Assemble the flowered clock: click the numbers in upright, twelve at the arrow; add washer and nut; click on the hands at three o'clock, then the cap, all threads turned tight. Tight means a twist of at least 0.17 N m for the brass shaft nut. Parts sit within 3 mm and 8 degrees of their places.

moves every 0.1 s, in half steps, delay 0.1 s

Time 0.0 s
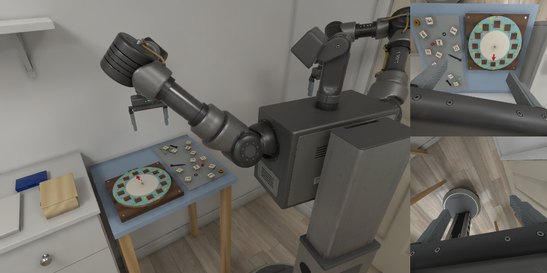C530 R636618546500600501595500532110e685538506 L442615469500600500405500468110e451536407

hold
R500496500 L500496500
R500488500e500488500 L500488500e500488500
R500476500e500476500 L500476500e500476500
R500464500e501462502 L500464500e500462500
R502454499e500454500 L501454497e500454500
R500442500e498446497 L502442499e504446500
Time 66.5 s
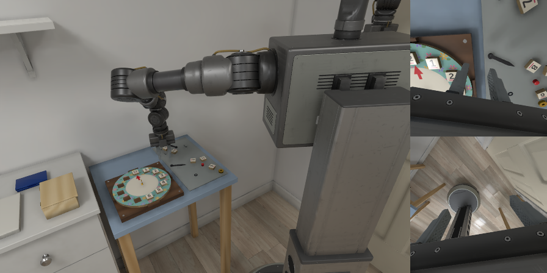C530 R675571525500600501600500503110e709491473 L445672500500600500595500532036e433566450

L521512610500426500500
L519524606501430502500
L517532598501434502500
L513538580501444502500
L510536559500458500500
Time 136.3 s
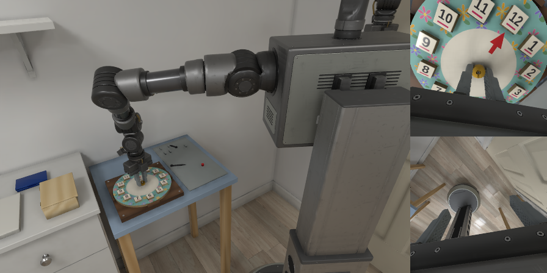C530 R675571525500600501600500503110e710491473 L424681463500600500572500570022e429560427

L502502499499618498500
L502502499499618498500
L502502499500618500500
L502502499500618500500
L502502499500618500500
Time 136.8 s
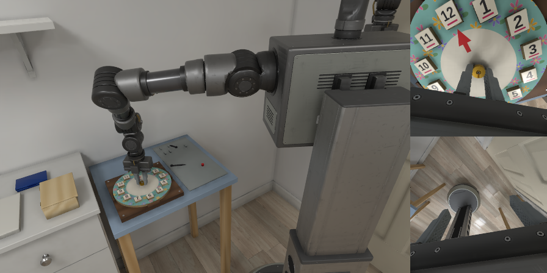C530 R675571525500600501600500503110e710491473 L424681463500600500598500479022e429560427

L502502499500618500500
L502502499500618500500
L500502500500616500500
L500502500500612500500
L500502500500576500500
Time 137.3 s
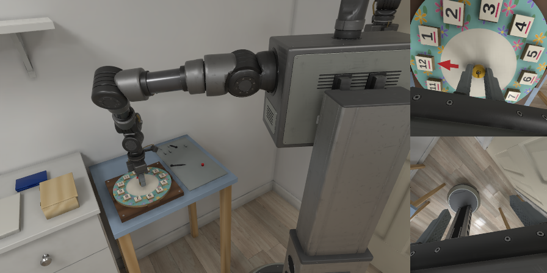C530 R675571525500600501600500503110e710491473 L424681463500600500529500404022e429560427

hold
hold
hold
L500502500500500500511
hold
L500500500
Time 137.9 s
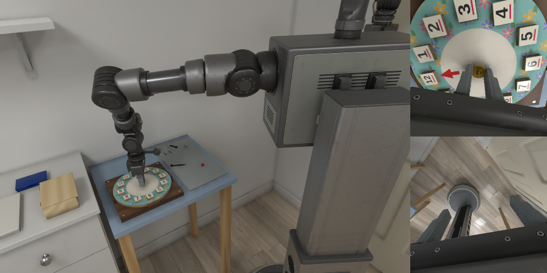C530 R675571525500600501600500503110e710491473 L424681463500600500514500401022e429560427

hold
L500498500500492500500
L500500500500456500500
L500500500500414500500
L500500500500390500500
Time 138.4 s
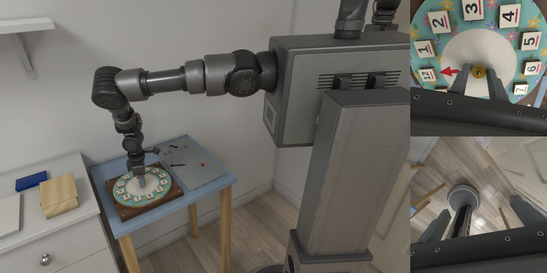C530 R675571525500600501600500503110e710491473 L424681463500600500531500405033e429560427

L500500500500384500500
L500500500500382500500
L500500500500382500500
L500498500500382500500
L500498500500382500500
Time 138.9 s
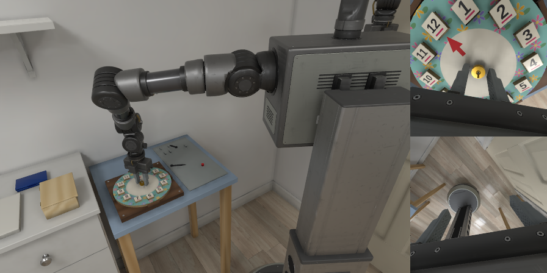C530 R675571525500600501600500503110e710491473 L424681463500600500596500471033e429560427

L500500500500382500500
L501500497500382500500
L502500499500382500500
L500500500500384500500
L500500500500382500500
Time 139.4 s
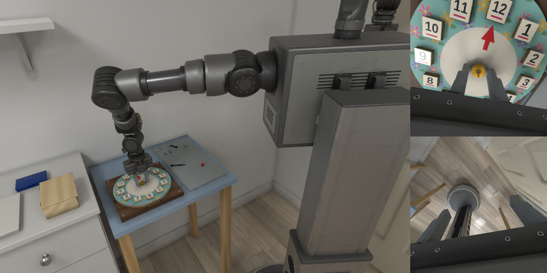C530 R675571525500600501600500503110e710491473 L424681463500600500577500564033e429560427

L500500500500382500500
L500500500500382500500
L500500500500382500500
L500500500500384500500
L500498500500382500500
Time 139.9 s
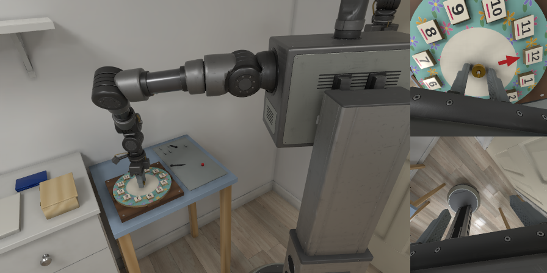C530 R675571525500600501600500503110e710491473 L424681463500600500489500599033e429560427

L500498500500382500500
L500500500500382500500
L500500500500382500500
L500500500500382500500
L500500500500382500500
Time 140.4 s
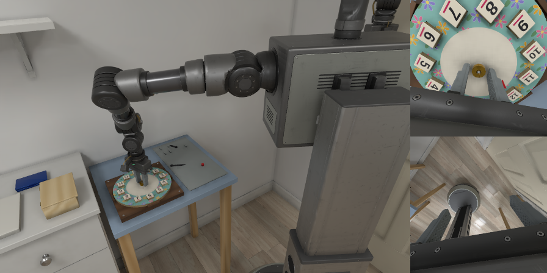C530 R675571525500600501600500503110e710491473 L424681463500600500411500546033e429560427

L502500499500382500500
L502500499500382500500
L500500500500382500500
L500500500500382500500
L500500500502390499500
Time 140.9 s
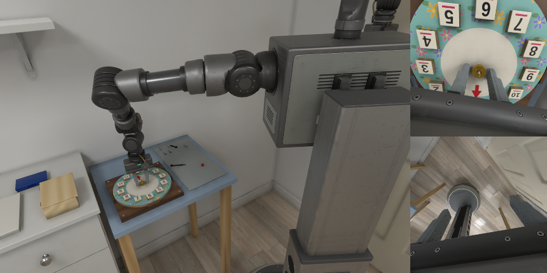C530 R675571525500600501600500503110e710491473 L424681463500600500412500452033e429561427

L500500500502426499500
hold
hold
L502500499500500500467
hold
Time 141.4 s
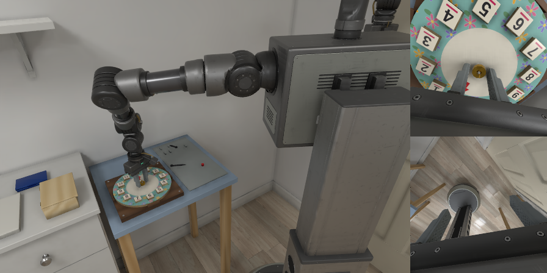C530 R675571525500600501600500503110e710491473 L424681463500600500440500420033e429560427

hold
hold
L501498502
hold
L501498502500508500500
L501500502500544500500
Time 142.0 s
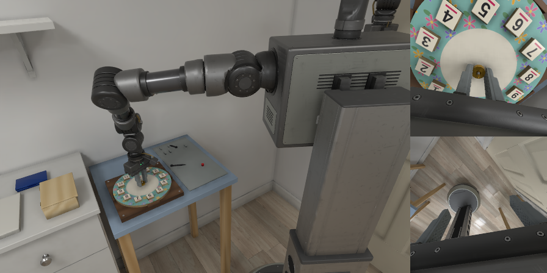C530 R675571525500600501600500503110e710491473 L424681462500600500440500420022e429560427

L500500500500584500500
L501500502500612500500
L501500502500616500500
L501500502500618500500
L501500502500618500500
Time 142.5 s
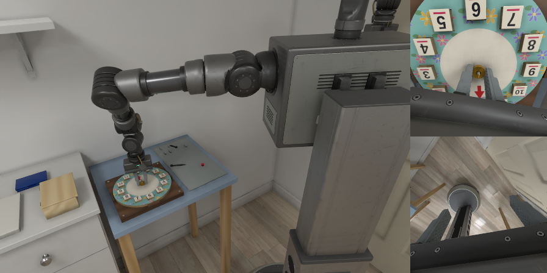C530 R675571525500600501600500503110e710491473 L424681462500600500402500482022e429561427

L501500502500618500500
L501500502500618500500
L501500502500616500500
L503500501500618500500
L503500501500618500500
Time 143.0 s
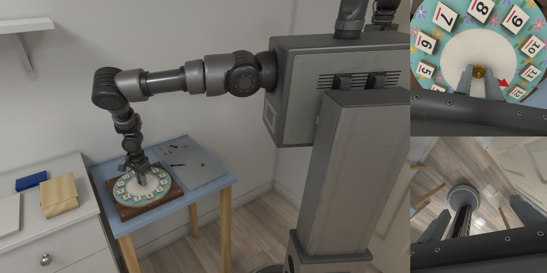C530 R675571525500600501600500503110e710491473 L424681462500600500430500572022e429561427

L503500501500618500500
L503500501500618500500
L503500501500618500500
L503500501500618500500
L503500501500618500500
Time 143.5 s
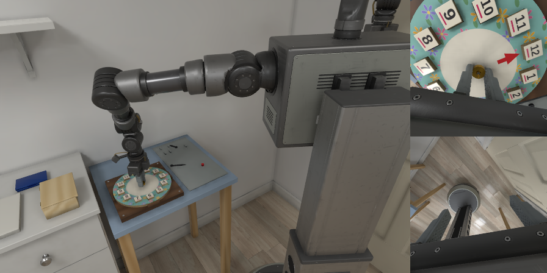C530 R675571525500600501600500503110e710491473 L424681463500600500521500598022e429561427

L503500501502618499500
L503500501502618499500
L502500499500618500500
L502500499500618500500
L502500499500618500500
